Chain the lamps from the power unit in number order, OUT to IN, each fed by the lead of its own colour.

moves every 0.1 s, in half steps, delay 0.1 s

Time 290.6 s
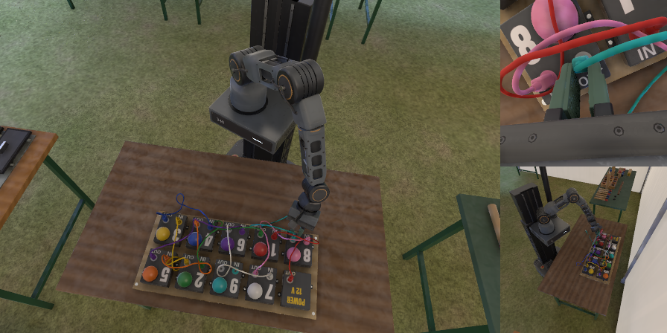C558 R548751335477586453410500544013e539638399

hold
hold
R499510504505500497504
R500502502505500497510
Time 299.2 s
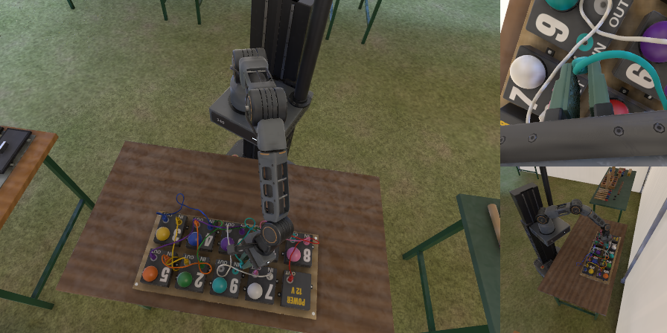C558 R503746309457587477453500588013e517650387

R480500488
R491500496
hold
hold
R494510501
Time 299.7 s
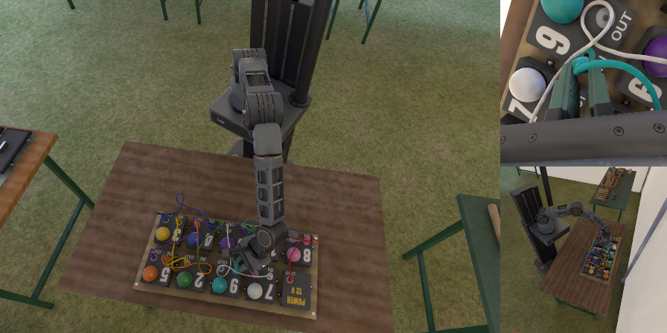C558 R501746308457587477453500588013e515651386

R490520500
R492522500
R496516501
R499516504
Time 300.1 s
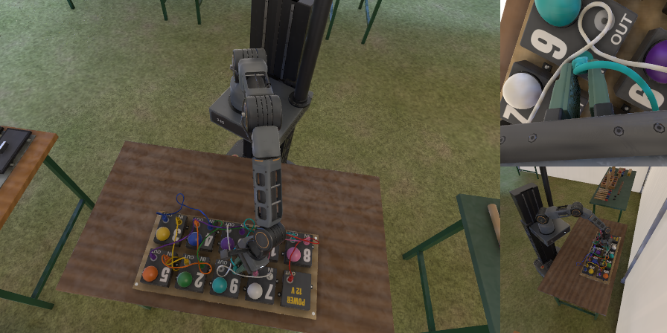C558 R499749308457587477453500588013e514653385

R499518504
R499524504
R501532504
R501524504
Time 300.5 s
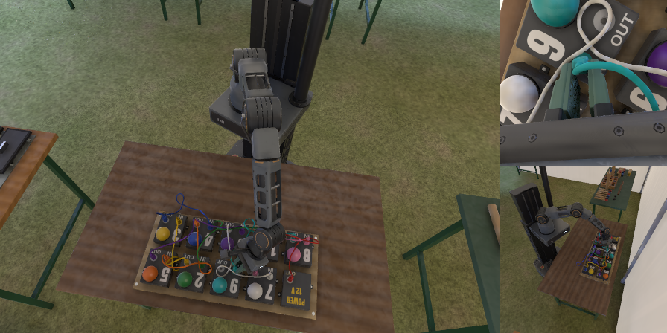C558 R499752308456587476453501588013e515655385

hold
hold
R499510504505500497504
R500502502505500497510
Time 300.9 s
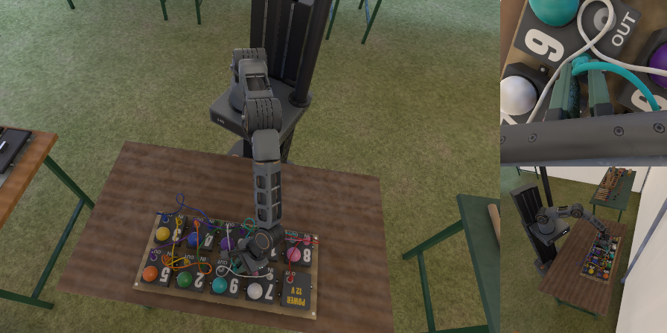C558 R499752308456587476453501588013e515655385

R500500502
hold
R500500502500502498500
hold
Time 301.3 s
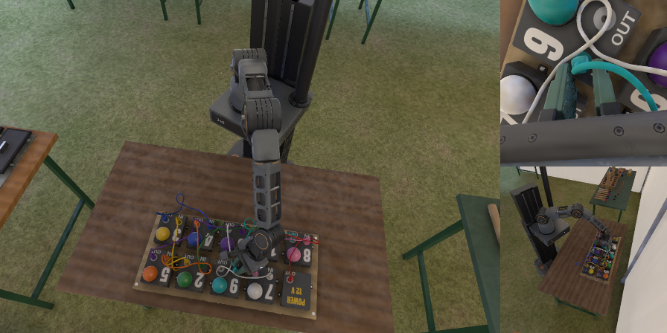C558 R499752308457587477453500588023e514655385

hold
R502496500
R509478506500498500500
R518456510500496500500
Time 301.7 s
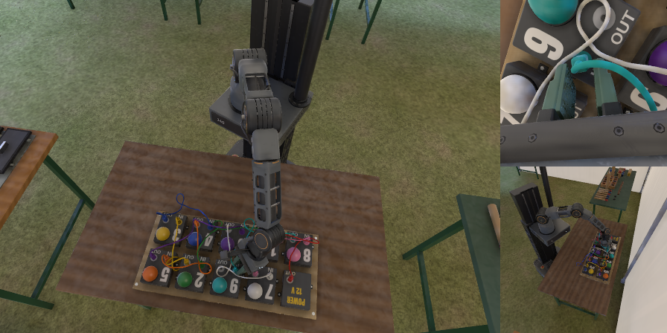C558 R500750308457587477453500588023e515653385

R529426516498494502500
R537404520496494499527
R538392524493502496500
R535396529489514494500
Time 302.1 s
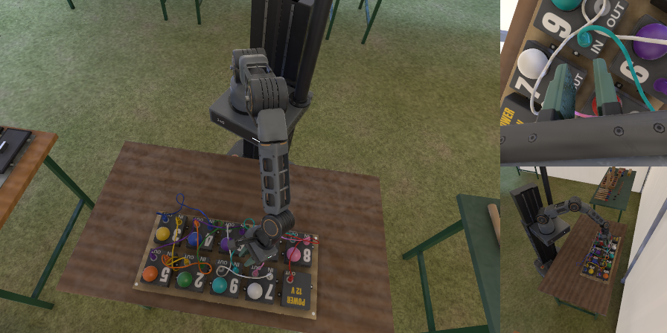C558 R507732312459587473451504587023e517637392

R524416554491524494500
R514438584497530495500
R503462607505532497500
R497478616507534497500
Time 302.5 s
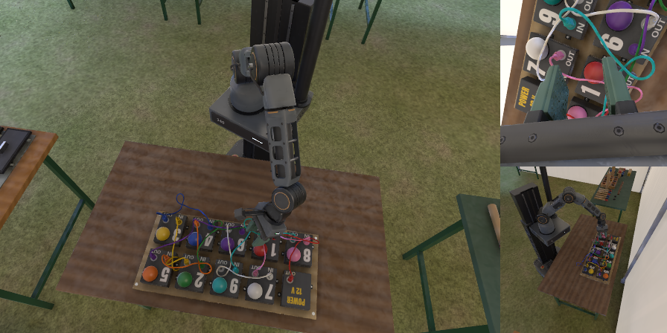C558 R510718328457588478469508595049e519621404

R495486619508534500500
R492488621508534500500
R492488623506534501500
R493488617505532503500
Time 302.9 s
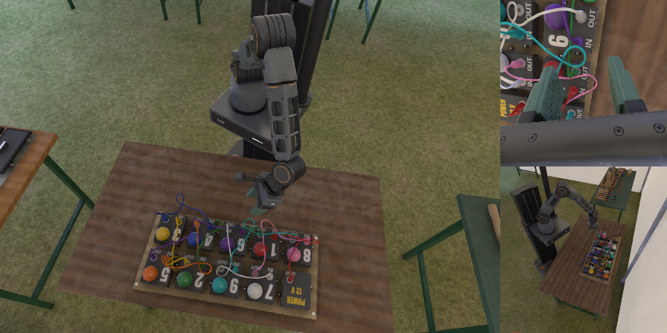C558 R509715354454588493492504600050e518611416

R495492597507520505500
R496496571507508504500
R497498536506502501500
hold
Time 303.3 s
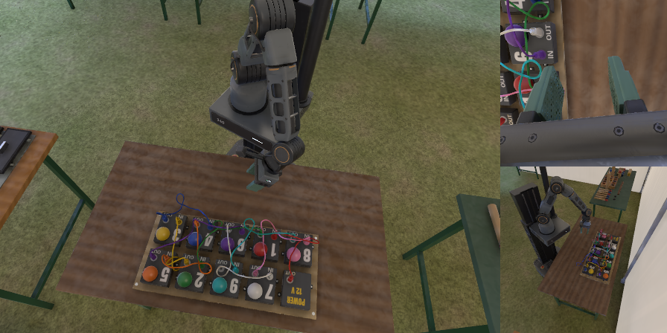C558 R508713369451587500501500600050e517606423

hold
R500500500
hold
hold
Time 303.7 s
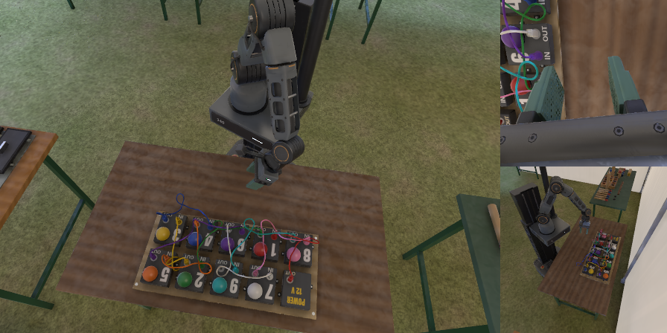C558 R508713369451587501501500600050e517606423

hold
hold
hold
hold
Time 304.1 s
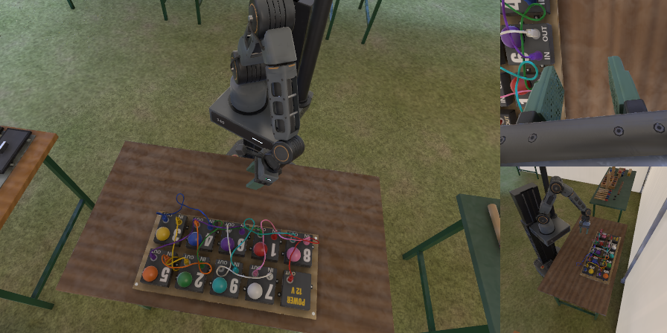C558 R508713369451587501501500600050e517606423

hold
hold
hold
hold
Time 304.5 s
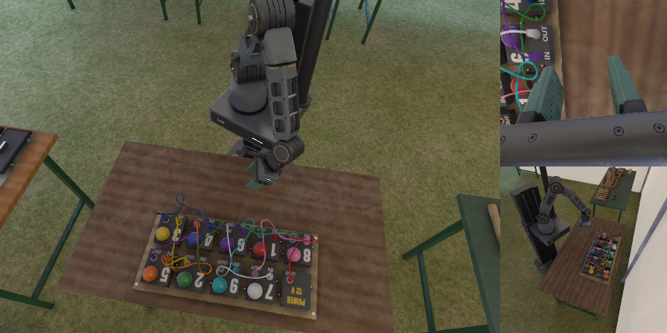C558 R508713369451587501501500600050e517606423

done
